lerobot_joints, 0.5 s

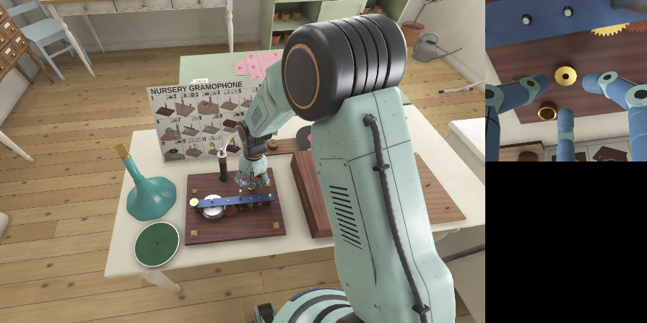R joints -13 38 109 -3 28 -32, 452 108 71, 0 0 -100, 67 74 0, 38, tips 0 -27 147, 23 13 147, -23 13 147. Torso joints 304. Base. Head -8 54. Camera 42 200 759, 58 -8 -81, -14 -99 0
{"j1.pos": -13.1, "j2.pos": 37.9, "j3.pos": 108.6, "j4.pos": -3.0, "j5.pos": 28.1, "j6.pos": -32.5, "grip.pos": 26, "thumb_x.pos": 0.0, "thumb_y.pos": -26.8, "thumb_z.pos": 146.7, "index_x.pos": 23.3, "index_y.pos": 13.4, "index_z.pos": 146.8, "middle_x.pos": -23.3, "middle_y.pos": 12.9, "middle_z.pos": 146.6, "t1.pos": 304.0, "forward.pos": 0.0, "left.pos": 0.0, "turn_left.pos": 0.0, "pan.pos": -8.1, "tilt.pos": 54.0}

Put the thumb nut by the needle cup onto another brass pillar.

{"j1.pos": -12.9, "j2.pos": 43.4, "j3.pos": 107.4, "j4.pos": -3.4, "j5.pos": 23.7, "j6.pos": -32.0, "grip.pos": 26, "thumb_x.pos": 0.0, "thumb_y.pos": -26.8, "thumb_z.pos": 146.8, "index_x.pos": 23.2, "index_y.pos": 13.5, "index_z.pos": 146.9, "middle_x.pos": -23.0, "middle_y.pos": 12.3, "middle_z.pos": 146.0, "t1.pos": 304.0, "forward.pos": 0.0, "left.pos": 0.0, "turn_left.pos": 0.0, "pan.pos": -8.3, "tilt.pos": 54.0}
